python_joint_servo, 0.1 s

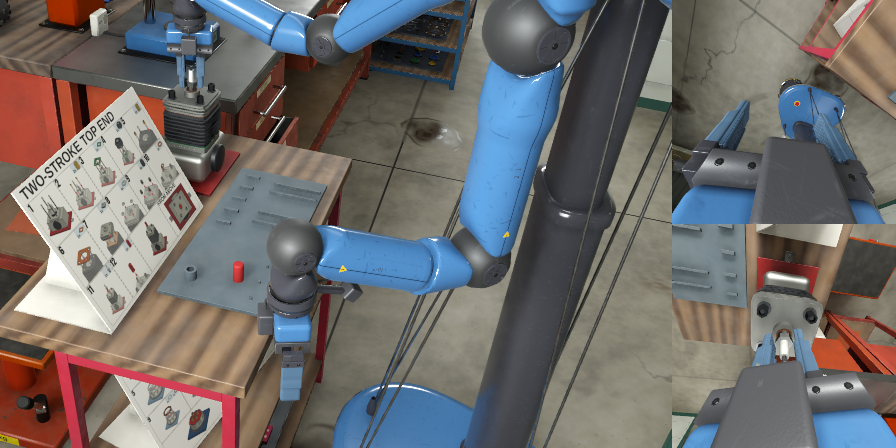R joints 18 42 65 0 -107 -115, 635 -395 1028, 0 0 -100, 99 13 0, 29. L joints 26 -7 120 0 -113 -16, 347 347 940, 0 0 -100, 17 -99 0, 94. Torso joints 775. Base. Camera 309 1145 1775, -1 -81 -58, -100 -4 8
right.servo_j([0.313, 0.730, 1.140, 0.003, -1.872, -2.009])
right.gripper.move(0.029)
left.servo_j([0.456, -0.126, 2.096, -0.002, -1.971, -0.285])
left.gripper.move(0.094)
torso.move(0.775)
base.move(0.000, 0.000, 0.000)

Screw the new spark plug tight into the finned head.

right.servo_j([0.313, 0.732, 1.138, 0.002, -1.873, -2.297])
right.gripper.move(0.000)
